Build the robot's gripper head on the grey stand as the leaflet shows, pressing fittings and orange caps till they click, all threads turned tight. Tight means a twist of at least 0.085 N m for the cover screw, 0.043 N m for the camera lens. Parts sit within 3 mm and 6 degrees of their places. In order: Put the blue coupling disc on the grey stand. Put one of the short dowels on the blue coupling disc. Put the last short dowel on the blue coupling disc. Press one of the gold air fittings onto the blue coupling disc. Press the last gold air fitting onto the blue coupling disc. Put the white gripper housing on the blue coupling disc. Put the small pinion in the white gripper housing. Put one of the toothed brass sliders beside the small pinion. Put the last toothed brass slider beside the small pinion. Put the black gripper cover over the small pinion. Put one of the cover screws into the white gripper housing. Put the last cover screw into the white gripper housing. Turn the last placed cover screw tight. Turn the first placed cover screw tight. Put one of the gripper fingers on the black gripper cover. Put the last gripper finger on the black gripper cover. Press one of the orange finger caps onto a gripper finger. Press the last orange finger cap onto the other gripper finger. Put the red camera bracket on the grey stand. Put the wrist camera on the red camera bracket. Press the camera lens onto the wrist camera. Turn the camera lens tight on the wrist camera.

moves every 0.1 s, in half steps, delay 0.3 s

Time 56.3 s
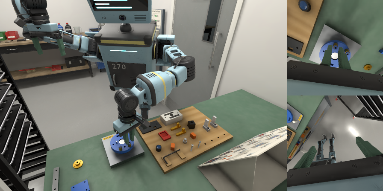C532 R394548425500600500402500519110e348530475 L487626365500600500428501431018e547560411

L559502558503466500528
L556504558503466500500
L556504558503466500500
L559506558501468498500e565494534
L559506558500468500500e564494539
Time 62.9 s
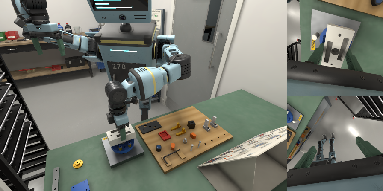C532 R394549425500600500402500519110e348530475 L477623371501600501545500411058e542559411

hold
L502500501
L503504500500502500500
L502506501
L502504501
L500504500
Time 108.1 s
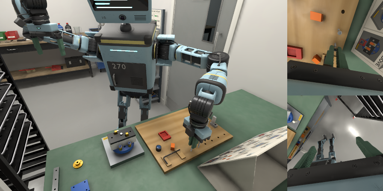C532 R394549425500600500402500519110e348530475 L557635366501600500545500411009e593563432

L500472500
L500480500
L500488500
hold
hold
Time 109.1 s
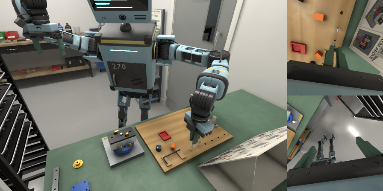C532 R395549425500600500402500519110e348530475 L557628366501600500546500411009e593561433

L408462513e461474471
L401468515
L401470515
L402474516
L401472515
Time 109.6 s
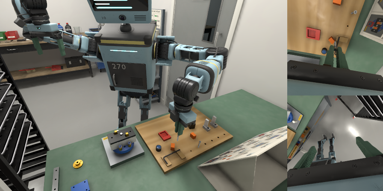C532 R394548425500600500402500519110e348530475 L537616369501600500546499411009e588555428

L401472515500502500500
L401474515e434480473
L403478515e432480476
L406484514e432486479
L415492513
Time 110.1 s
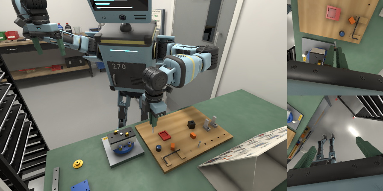C532 R395549425500600500402500519110e348530475 L510609373501600499545499411009e573551419

L437508511
L462518506
L483516502
hold
hold
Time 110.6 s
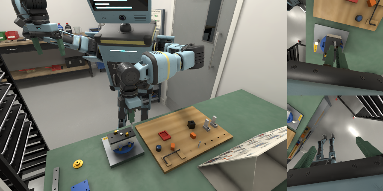C532 R394549425500600500402500519110e348530475 L488607376501600499545499411009e555549414

hold
L500504500
L500508500
L500508500
L500508500
L500508500
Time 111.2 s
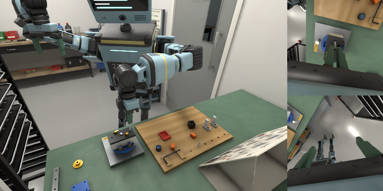C532 R394549425500600500402500519110e348530475 L487609376501600499545499411009e553550413

L500508500
L500508500
L500510500
L500512500
L500510500
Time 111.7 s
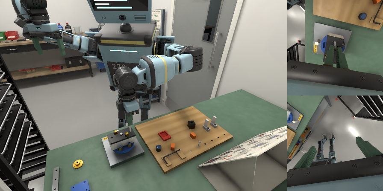C532 R394549425500600500402500519110e348530475 L487611376501600499545499411009e553551413

L500508500
L500506500
hold
hold
hold
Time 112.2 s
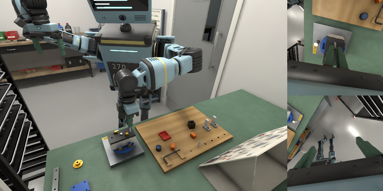C532 R394549425500600500402500519110e348530475 L487614376501600499545499411009e553552413

L500510500
L500520500
L500524500
L500520500
L500520500
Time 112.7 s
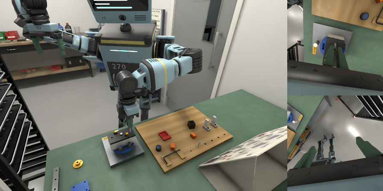C532 R394549425500600500402500519110e348530475 L487616376501600499545499411009e553553413

L500522500
L500518500
L500510500
L500504500
hold
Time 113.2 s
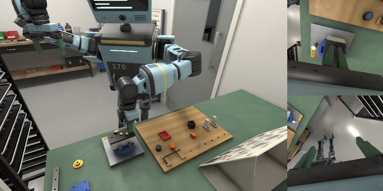C532 R394549425500600500402500519110e348530475 L487621376501600499545499411009e553556412

hold
L500504500500500500510
L500504500500500500507
L500498500
L503476500500496500500
L510458500500492500500
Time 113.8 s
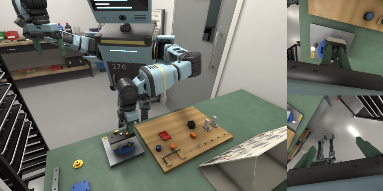C532 R395549425500600500402500519110e348530475 L487623376501600499545499411019e553557412

L535462498500482500500
L565476496502472501503
L580490493502466501500e565488521
L585502494500466500500
L582508494500466500500
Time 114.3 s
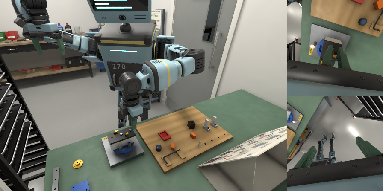C532 R394549425500600500402500519110e348530475 L490616376501600499551499414016e556554413

L582512494500466500500
L582512494500466500500
L585514494501466498500
L582512494501468498500
L582512494500468500500
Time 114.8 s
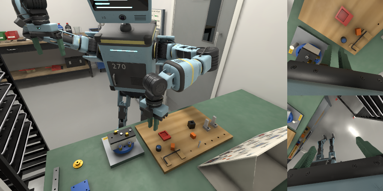C532 R394549425500600500402500519110e348530475 L513616374501600500576499435019e574553420

L582514494500466500500e546504532
L582514494500466500500e540502530
L582512494500466500500
L582512494500466500500
L580518493500468500500
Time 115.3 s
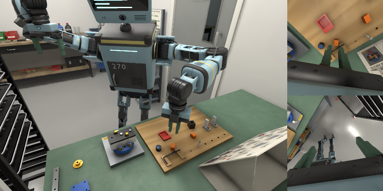C532 R395549425500600500402500519110e348530475 L538621373501600500594499465019e588555428

L577520493500468500500
L569524494500466500500
L558528495500466500500
L538528497500468500500
L521524499500470500500
